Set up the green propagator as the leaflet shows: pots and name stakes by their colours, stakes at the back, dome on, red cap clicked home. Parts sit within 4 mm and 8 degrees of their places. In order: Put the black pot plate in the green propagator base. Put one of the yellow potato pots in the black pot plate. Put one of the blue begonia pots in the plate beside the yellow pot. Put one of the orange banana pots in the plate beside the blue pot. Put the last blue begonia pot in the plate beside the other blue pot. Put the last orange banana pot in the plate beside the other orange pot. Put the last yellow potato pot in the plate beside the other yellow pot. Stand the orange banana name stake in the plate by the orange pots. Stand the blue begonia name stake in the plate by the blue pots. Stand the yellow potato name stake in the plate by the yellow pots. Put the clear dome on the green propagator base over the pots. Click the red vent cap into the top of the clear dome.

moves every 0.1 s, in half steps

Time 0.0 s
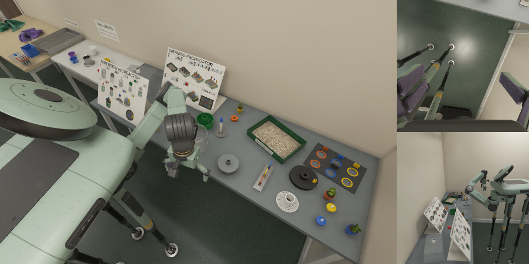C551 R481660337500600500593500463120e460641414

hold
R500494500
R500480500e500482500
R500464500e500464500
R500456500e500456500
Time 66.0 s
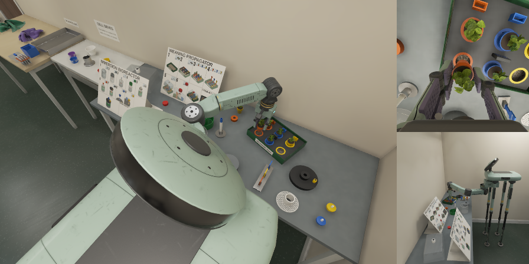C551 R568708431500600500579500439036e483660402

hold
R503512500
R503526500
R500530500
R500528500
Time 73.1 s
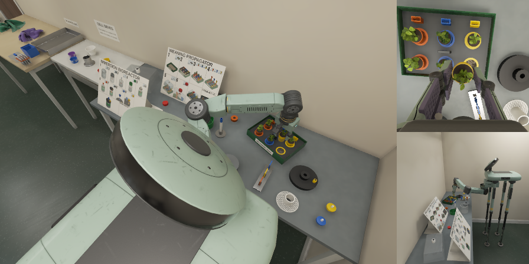C551 R589699405516598514564500424036e490653401

R515556473499508498500
R505538491499504498500
R499516498
R500504500
hold
hold
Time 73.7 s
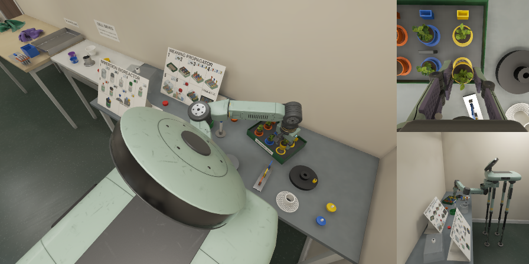C551 R591708401517598512561500421036e491657402

R498512501
R497526500
R499530498
R500526500
R500524500500502500500
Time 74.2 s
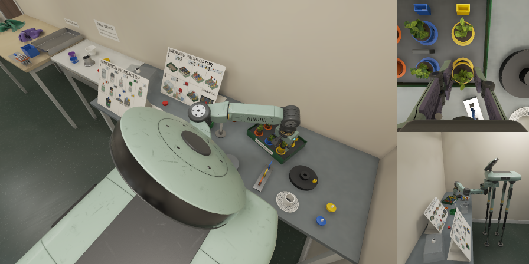C551 R590714401517598512561500421036e491660403

R500522500
R500520500
R500518500
R500512500
R500504500502500499513
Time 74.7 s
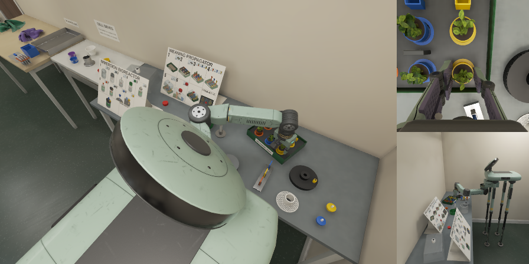C551 R590719401517598512561500420036e490662403

hold
hold
hold
R500496500
R500474500
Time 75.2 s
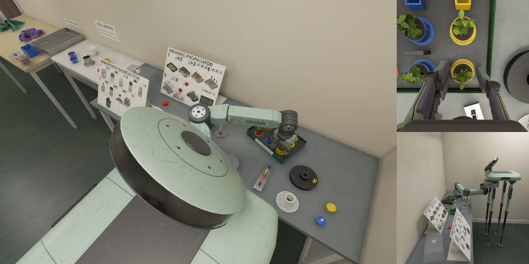C551 R590718401517598513561500420049e490662403

R499450498498500501475
R491430489500496503500
R482426473498494504500
R463452448495490506500
R444488427493484508500
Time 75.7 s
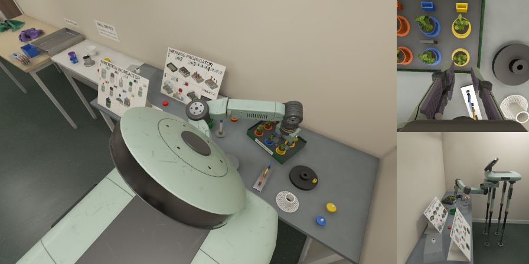C551 R586703395514598512564500423025e489653401

R435508416492480509500
R437512415490480510500
R436514413489480511500
R437512415489482509500
R439512418489482509500
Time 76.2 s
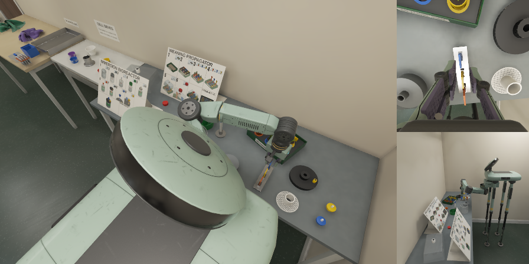C551 R569705372505600506577500436024e481650399

R443510423489484509500
R455510439492488506500
R467508457495494504500
R482504476
hold
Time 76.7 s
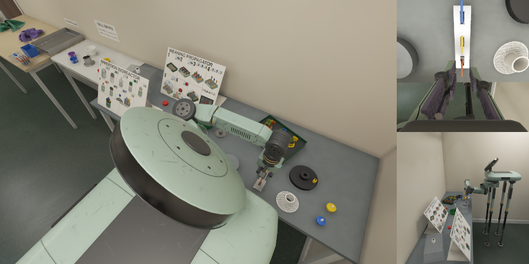C551 R558707358500600501582500443024e478649398

hold
hold
hold
hold
R497514500
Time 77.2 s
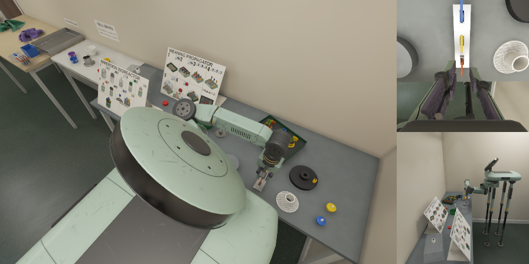C551 R559707358500600500582500443024e478649398

R493528498500498500500
R496532498
R499528498
R500526500
R500522500
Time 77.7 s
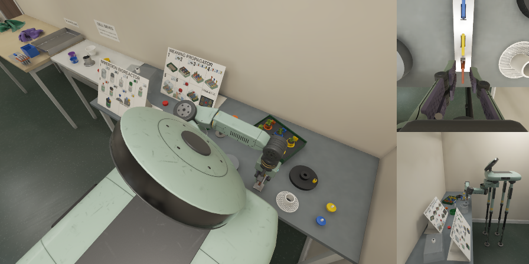C551 R558716357500600500583500444024e477652399

R500512500
hold
hold
R500500500499500498476
hold
hold
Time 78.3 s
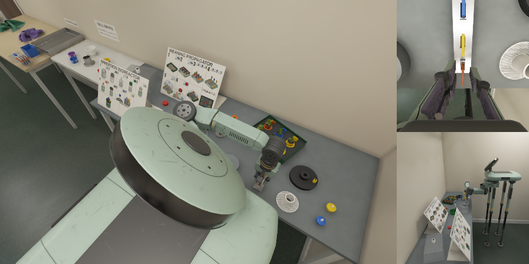C551 R558716357501600500583499444024e477653399

hold
hold
hold
hold
hold
hold
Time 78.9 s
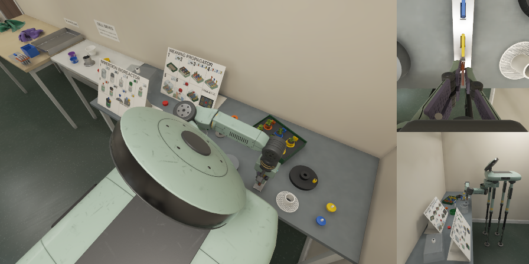C551 R558716357501600500583499444004e477653399

hold
hold
hold
R500498500
R500486500
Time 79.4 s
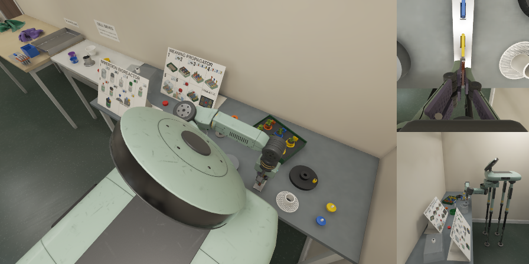C551 R558716357501600500583499444003e477653399

R500470500
R500452500
R501438502
R513422513500494503500
R526414528500486503500e515452486
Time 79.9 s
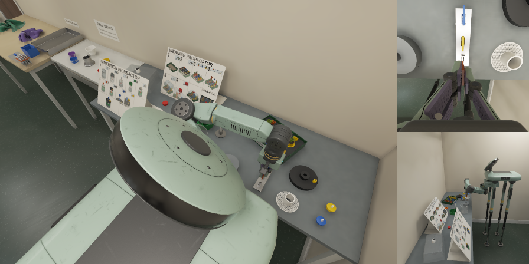C551 R560700359500600500584500446003e477648397

R544424547500476500500
R558442562500468500500
R565462571500464500500e548492506
R568474576502462499500e554510514
R567484580502462499500e553504510
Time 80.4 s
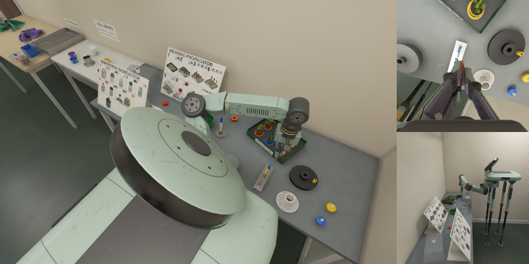C551 R576687377500600499597500475003e487642397

R565486584502462499500
R560490588502462499500
R552494594503462500500
R542496601504460499500
R532498601503462498500
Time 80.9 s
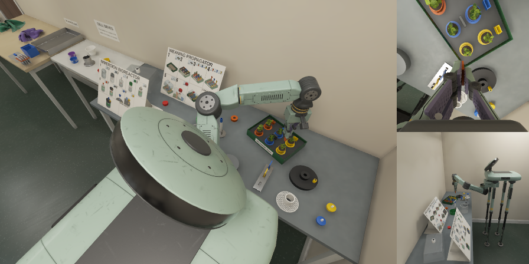C551 R589685402500600499599500510003e500641397

R522502607502462499500
R513506609502462499500
R504510608503462500500
R499514604503462500500
R496520609503460500500
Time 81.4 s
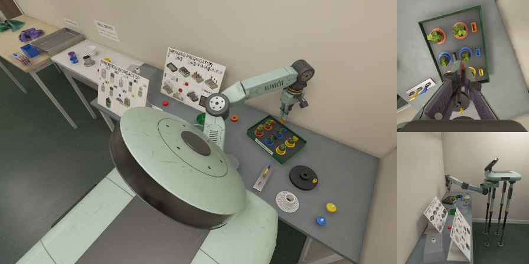C551 R591686430500600499590501544003e508643398

R495530602503464500500
R495548589503472500500
R498562570503480500500
R497562542502488499500
R499552516
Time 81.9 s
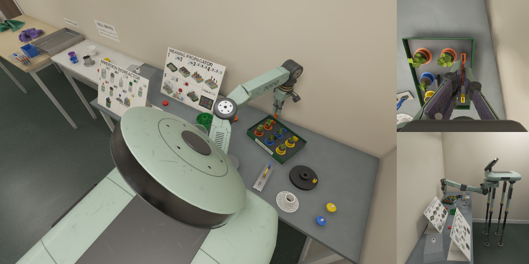C551 R591700448500600499579500561003e516651400

R500530503
R500512500
hold
hold
R500506500501500502500
R500514500
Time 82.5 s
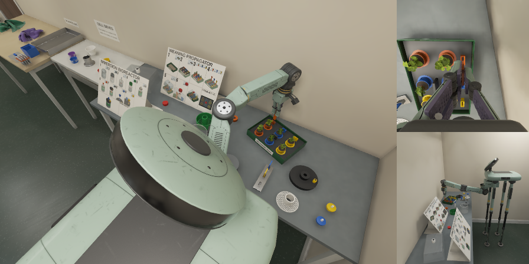C551 R590703448500600500579500561003e515653401

R500518500
R498520501
R500520500
R500520500
R500520500
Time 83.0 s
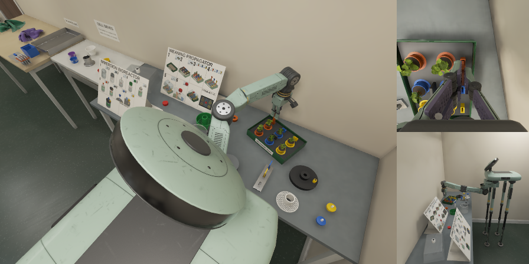C551 R591708448500600500579500561003e514656401

R500518500
R500512500
hold
hold
R500500500500500500510
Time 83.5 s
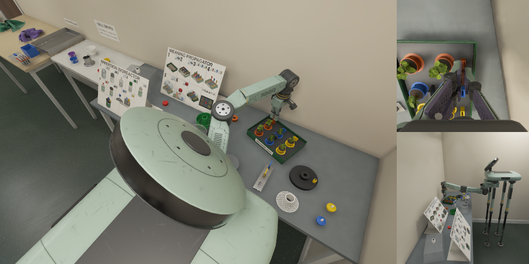C551 R590710448500600500579500561003e514657402

R500500500500500500503
hold
hold
R500496500500500500506
R500486500
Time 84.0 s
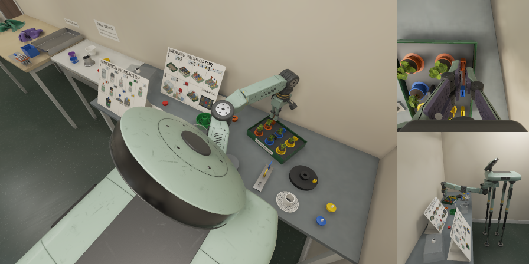C551 R590710448500600500579500561011e513657402

R500478500
R500472500
R498466494500502500510
R495458481500506500500
R490462465500514500500
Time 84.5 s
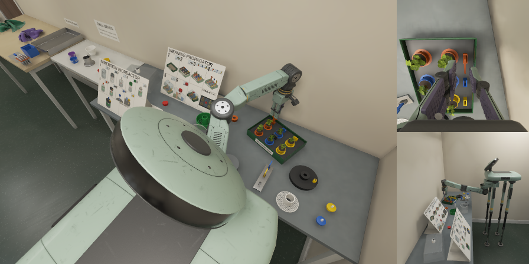C551 R590701446500600500581500559024e513652401

R486476445500524500500
R483490435500532500500
R483498435500536500500
R484502434498538501500
R484504434497536500500
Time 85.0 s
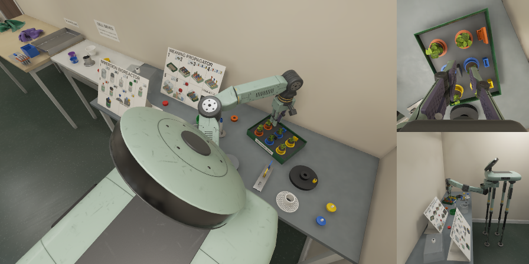C551 R586699428500600501595500531024e501649401

R483506435497536500500
R483506435498536501500
R484506437498536501500e472496496
R484506437498536501500
R483506435498536501500
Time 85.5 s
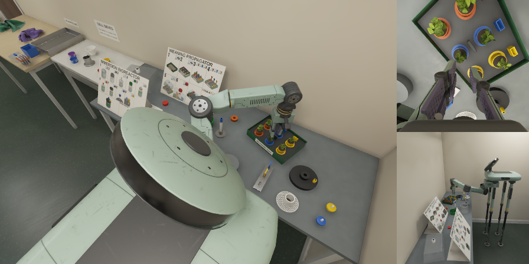C551 R581700411500600501600500498024e492648400

R483506435497536500500
R484506434499536498500
R484508437500536500500
R484508437498536501500
R484508437498536501500
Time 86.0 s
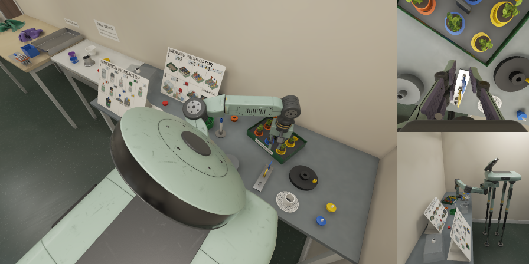C551 R577702393501600501593500464024e487650400

R484508437498534501500
R483512435498534501500
R486518443498526501500
R489524456497516500500
R494520472497508500500
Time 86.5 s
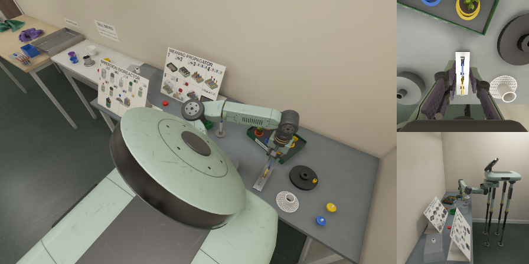C551 R573707379501600500582499443024e485653400

R497510490
R500502497500500500500
hold
hold
hold
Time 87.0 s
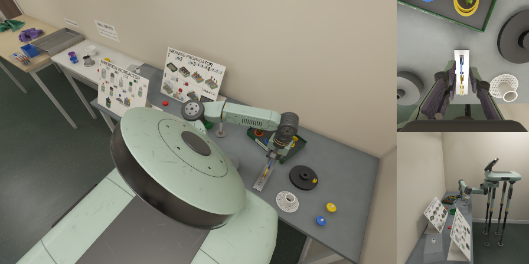C551 R573707378501600500582499443024e485653400

hold
R497514502
R494528502501498502500
R496532501
R500528500
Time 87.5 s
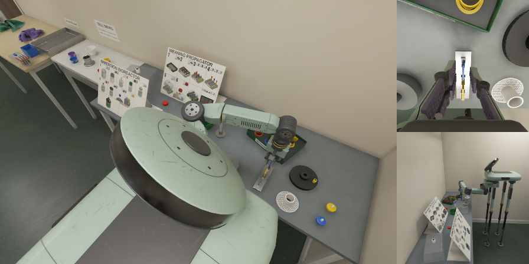C551 R572713378500600500583500444024e485655401

R500524500
R500520500
R500512500
hold
hold
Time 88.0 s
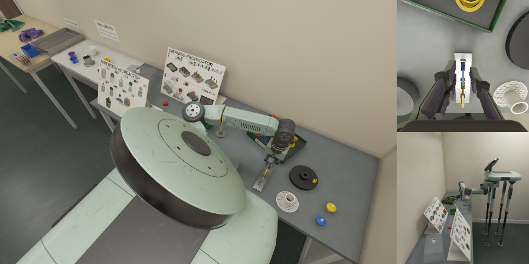C551 R572716378500600500583500444024e485657401

R500500500500500500476
hold
hold
hold
hold
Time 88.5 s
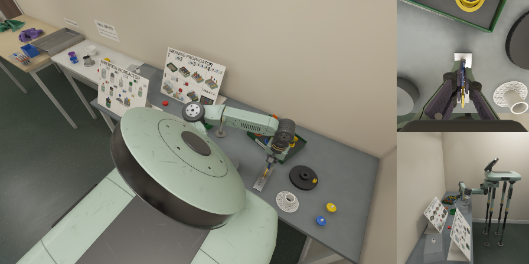C551 R572716378500600500583500444004e485657401

hold
hold
hold
R500498500
R500486500
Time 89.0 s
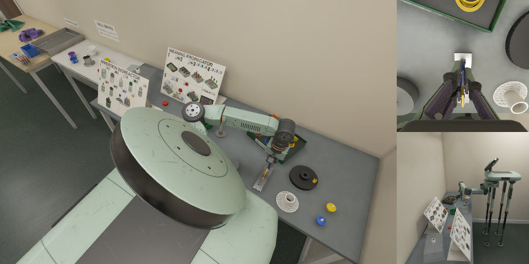C551 R572716378500600500583500444003e485657401

R500470500
R500456500
R501442502
R502424506498494501500
R507414512498486501500
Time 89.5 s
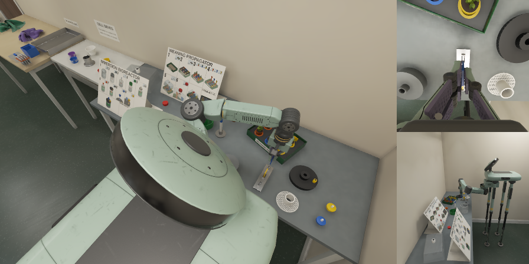C551 R572700379500600500584500446003e485651400

R515422526500476500500
R522442539500468500500e515458486
R527460548500464500500e520466490
R530470555500462500500
R531480557502464499500
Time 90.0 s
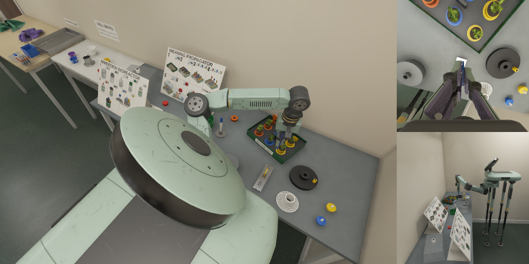C551 R579687391500600499597500475003e490642397

R533486560502464499500
R532490561502464499500
R532492561502464499500
R533496560503464500500
R535500562501464502500
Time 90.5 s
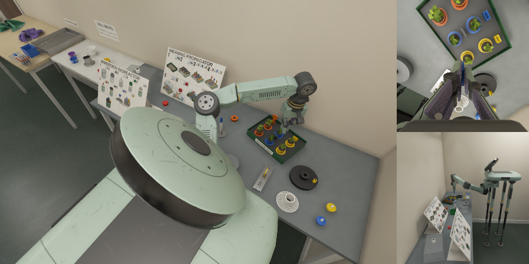C551 R588685407499600499600501509003e499640397

R533502563502464499500
R532504561502464499500
R532508558502464499500
R532512558502464499500
R532520558502464499500
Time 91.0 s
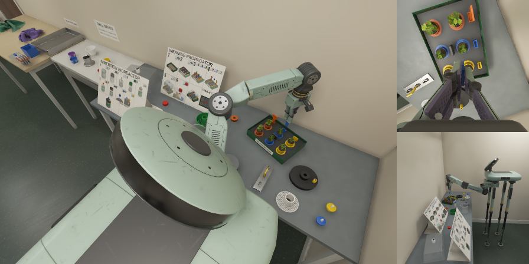C551 R597686424500600499591500542003e511641397

R530530555502466499500
R527548548503468500500
R521562537503474500500
R513562520500484500500
R503550508
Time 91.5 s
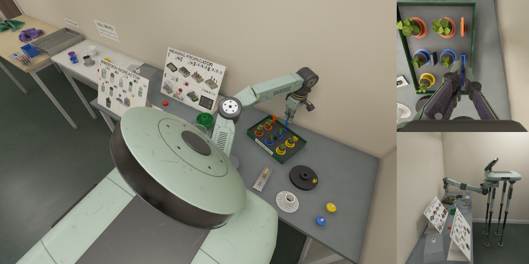C551 R602700434500600499579501561003e520649398

R500526500
hold
R500500500
hold
hold
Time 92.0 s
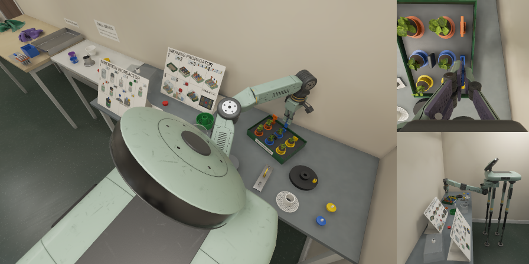C551 R602702434500600499579500561003e519650399

hold
hold
hold
hold
hold
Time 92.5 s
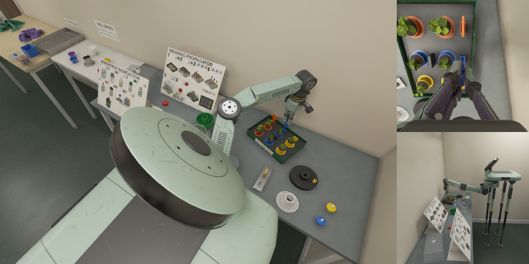C551 R602702434500600499579500561003e519650399

hold
hold
hold
hold
hold
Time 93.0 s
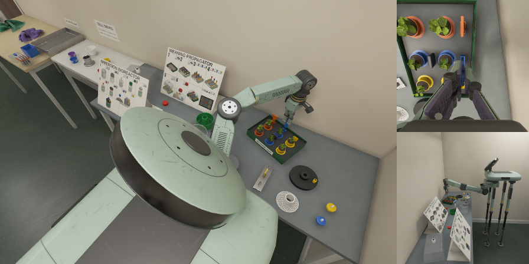C551 R602702434500600499579500561003e519650399

hold
hold
hold
hold
hold
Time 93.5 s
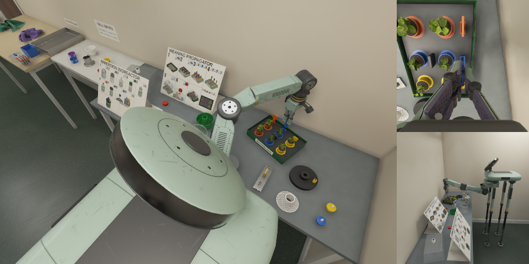C551 R602702434500600499579500561003e519650399

hold
R500508500502500499500
R499514498
R497518500
R498520501
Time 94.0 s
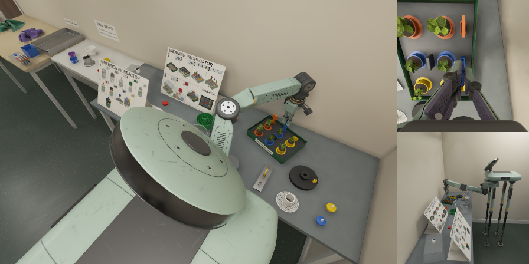C551 R602705434500600500579500561003e518651399

R500520500
R502520499
R500520500
R500518500
R500510500
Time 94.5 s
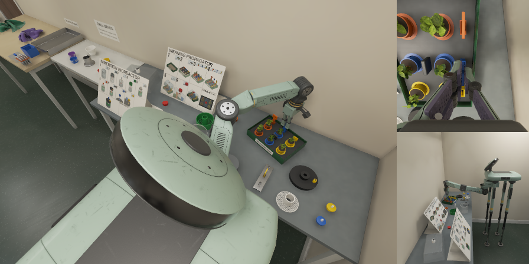C551 R602710434500600500579500561003e518654400

hold
hold
hold
R500500500501500502510
R500500500501500502503
